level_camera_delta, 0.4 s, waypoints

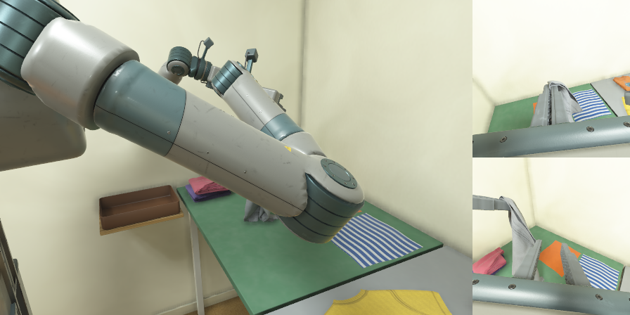R 102 174 900, 44 41 80, 83 15 -53, 39. L 57 135 1070, 90 38 23, 25 -1 -97, 3. Base. Camera 1414, -1 33 94, 100 3 0

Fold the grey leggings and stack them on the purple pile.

R498544517508468484500 L500500500500500500497
